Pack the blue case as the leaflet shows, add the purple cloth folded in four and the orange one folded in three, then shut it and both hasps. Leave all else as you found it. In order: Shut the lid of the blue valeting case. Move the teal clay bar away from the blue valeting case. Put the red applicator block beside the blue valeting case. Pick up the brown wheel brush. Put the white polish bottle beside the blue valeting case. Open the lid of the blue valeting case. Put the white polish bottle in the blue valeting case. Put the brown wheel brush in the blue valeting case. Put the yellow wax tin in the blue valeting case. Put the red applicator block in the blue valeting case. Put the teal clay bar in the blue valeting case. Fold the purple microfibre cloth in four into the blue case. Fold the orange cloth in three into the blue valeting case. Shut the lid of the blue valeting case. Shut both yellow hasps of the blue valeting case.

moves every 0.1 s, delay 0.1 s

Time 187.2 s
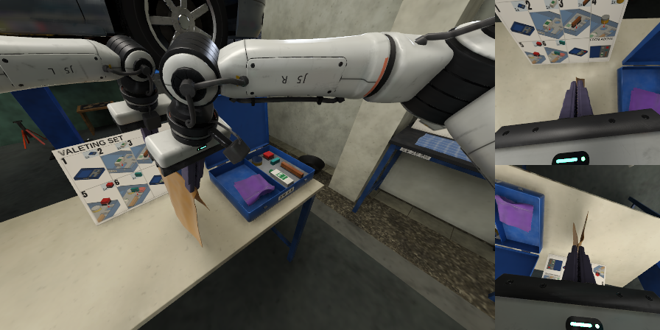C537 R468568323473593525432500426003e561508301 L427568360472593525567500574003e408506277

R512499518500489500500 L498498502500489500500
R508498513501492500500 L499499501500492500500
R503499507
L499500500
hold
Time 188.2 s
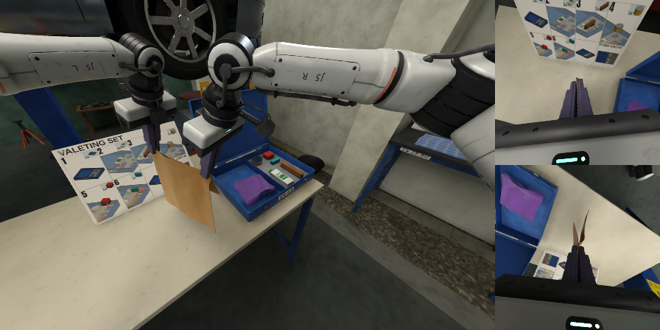C537 R473568332468593520447500415003e567513303 L427568360468593520553500585003e414507280

R502500500 L502500500 B500500458
R503500501 L503500501 B500500446
B500500438
L501500500 B500500436
B500500438
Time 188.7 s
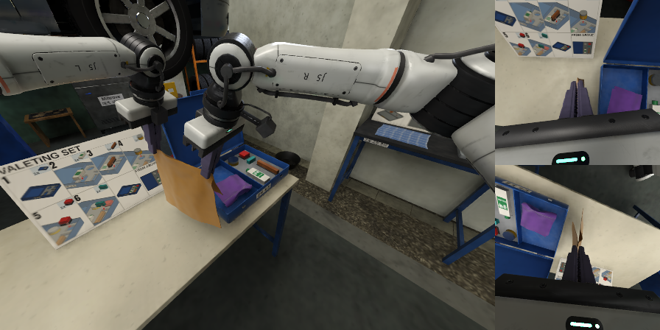C537 R474568332468593520447500415003e568513303 L427568361468593519552500585003e414507280

B500500446
L499500500501501500500 B500500457
B500500472
R499500499 L498500499500500500500
R498500499 L498500499 B508500499
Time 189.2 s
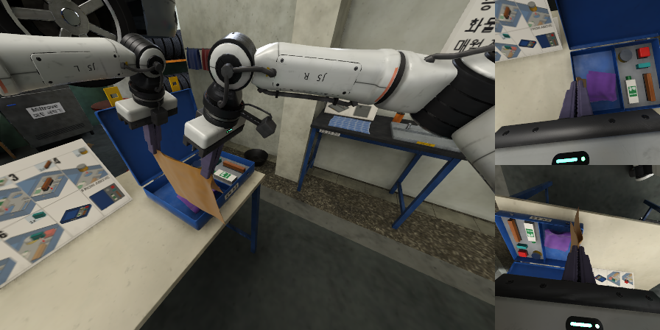C537 R473568332468593520447500415003e568513303 L427568360468593520553500585003e414507280

L498500500 B521500501
B535500500
B546500500
R500501502499499500500 B554500500
B558500500
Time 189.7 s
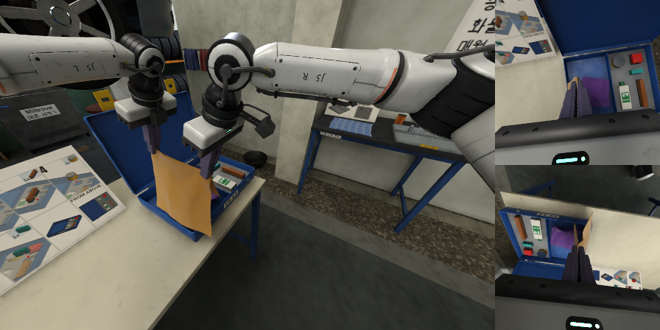C536 R473567332468593520447501415003e567513303 L427567360468593520553500585003e414507280

B558500499
B553500499
B545500500
B534500500
B521500500
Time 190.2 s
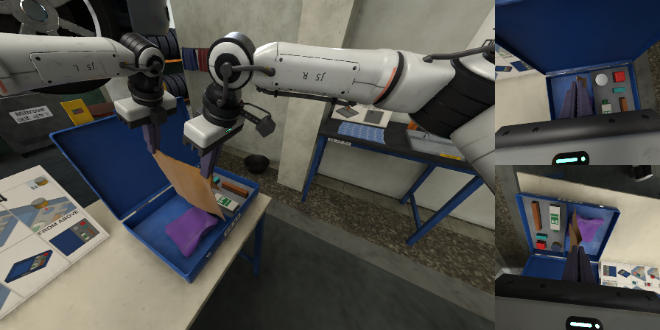C537 R473568332468593519448500415003e568513302 L427568360468593519553500585003e414507280

hold
hold
hold
hold
hold
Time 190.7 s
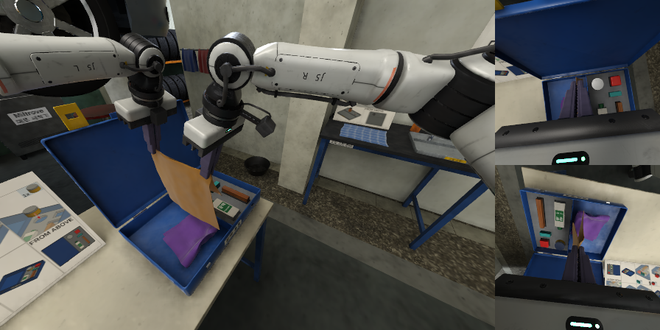C536 R473567332468593519448500415003e567513303 L427567360468593520553500585003e414507281

hold
hold
hold
hold
hold
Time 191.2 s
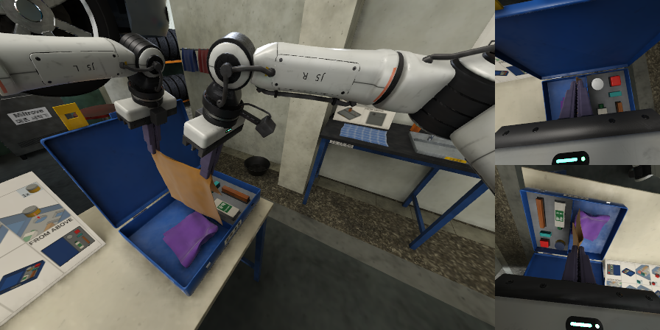C537 R473568332468593519448500415003e568513303 L427567360468593520553500585003e414507280

hold
hold
hold
hold
hold
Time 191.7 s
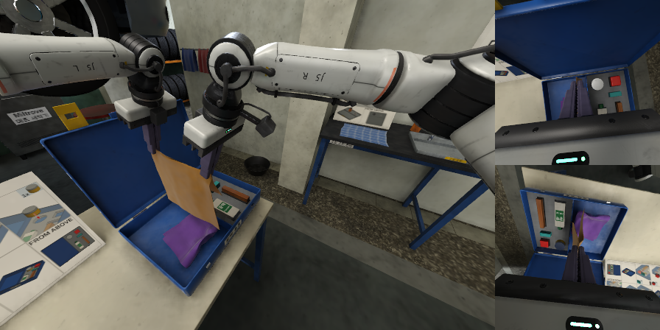C537 R473568332468593519448500415003e568513303 L427568360468593520553500585003e414507280

hold
hold
hold
hold
hold
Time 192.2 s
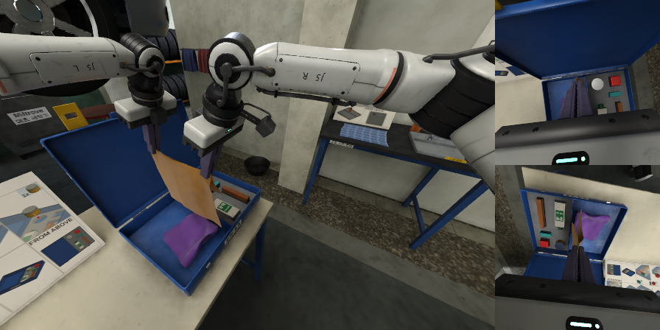C537 R473568332468593519448500415003e568513303 L427568360468593520553500585003e414507280

hold
hold
hold
hold
hold
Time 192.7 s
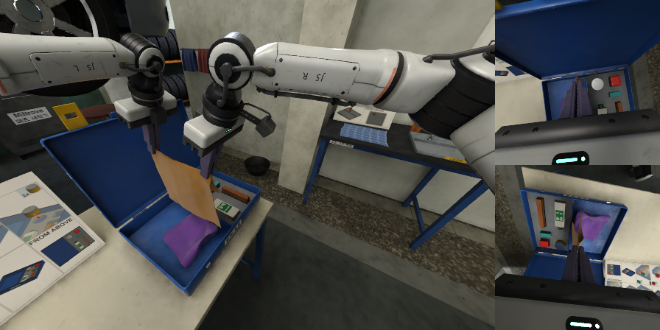C537 R473568332468593519448500415003e568513303 L427568360468593520553500585003e414507280

hold
hold
hold
hold
hold
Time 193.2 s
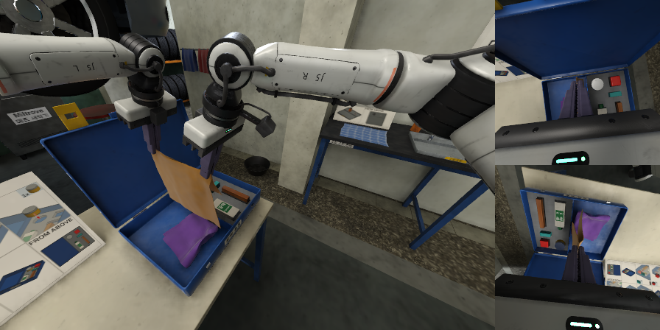C537 R473568332468593519448500415003e568513303 L427568360468593520553500585003e414507280

hold
hold
R499514500 L500514499
R498529498 L499529498
R495533494 L496534494
R493530489 L493530488
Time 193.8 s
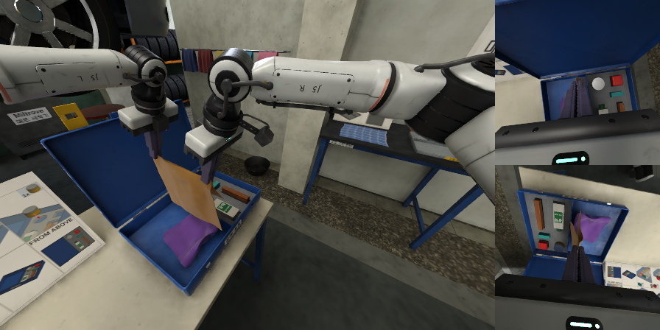C537 R473574331468593519448500415003e568516304 L426574360468593520553500585003e412509281

R489523481 L489523481
R485517475 L485517475
R483512473 L483512473
R483510472 L483509472
R483510472 L483510471
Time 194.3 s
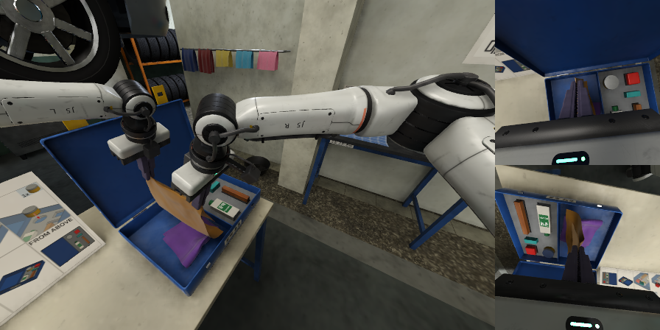C537 R466586321468593519448500415003e562519305 L420586349468593520553500585003e399511274

R483511472 L483511472
R484514473 L483514473e479501481
R485517474 L484517474
R485519475 L486519476
R486522477e480504498 L487522478
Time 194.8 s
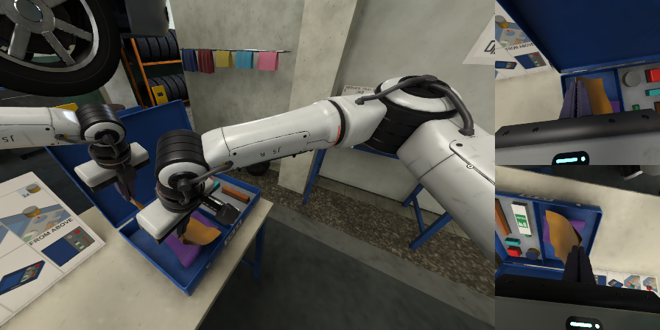C537 R457593305468593520448500415003e551520305 L410593334468593520553500585003e386512263

R488526481 L488526480
R491527485 L490528484e486520491
R498525496 L497526496e494519501
R505523508 L505523508
R511520519 L512519519
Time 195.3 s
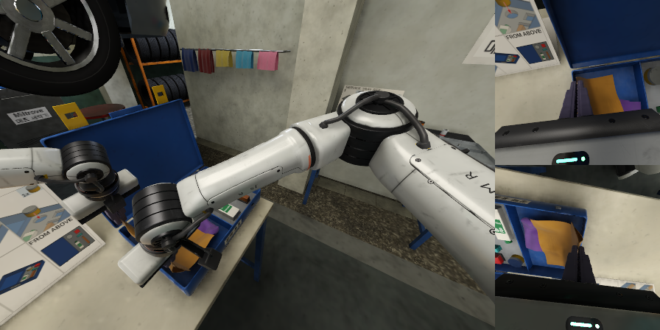C536 R451607297468593520448500415003e542525305 L405607325468593520553500585003e379520259

R514518523 L515518524
R515520523 L514521523
R513524521 L513524521
R512525521 L513524521
R512524520 L512524520
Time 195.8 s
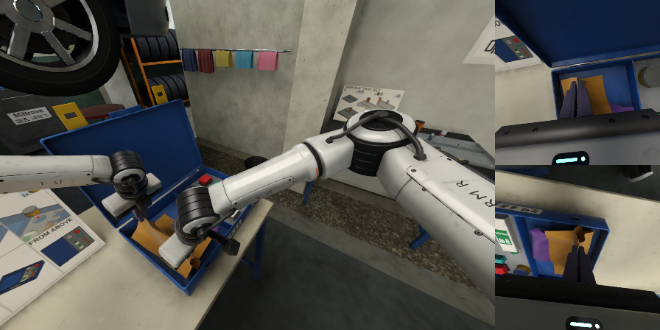C537 R458619308468593519448500415003e550532307 L412619336468593519552501585003e389526271

R511521517 L511521517
R509517514 L509517514
R505510508 L504509508
L501503502
hold
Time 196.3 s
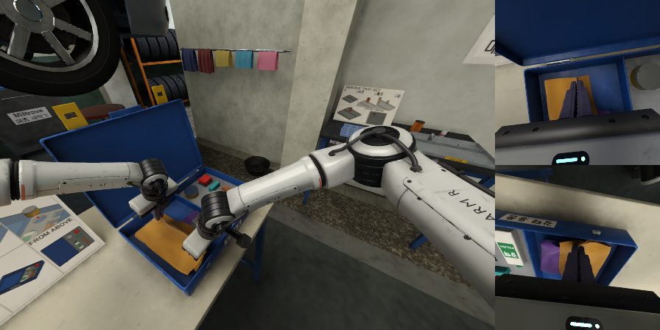C537 R463629316468593519448500415003e554538308 L417629345468593519552501585003e397533279

hold
hold
hold
R499500499
hold
hold
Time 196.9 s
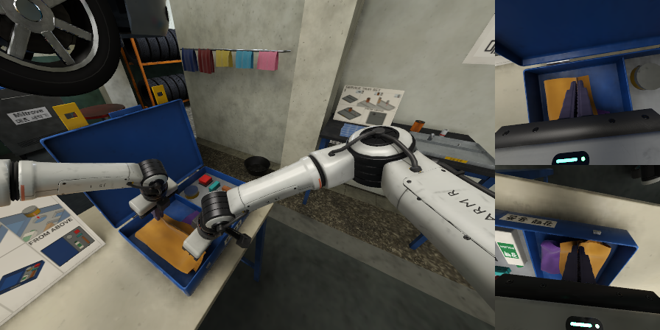C537 R463629316468593519448500415003e554538308 L417629345468593520553500585003e397533279

hold
R500500500500500500529 L500500500500500500529
hold
hold
hold
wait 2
